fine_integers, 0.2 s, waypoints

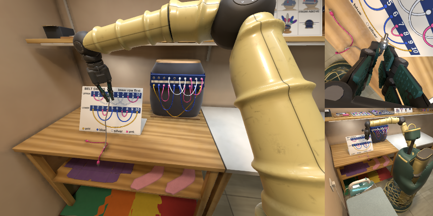R 704 173 1077, 21 -6 -98, 40 -91 14, 11. Head -9 28. Camera 140 -15 1290, 87 -14 -47, -16 -99 0
70432,17305,107700,29601,6379,2924,1150,-1567,4892

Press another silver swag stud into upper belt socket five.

70482,17289,110982,30430,1009,3680,0,-1559,4900
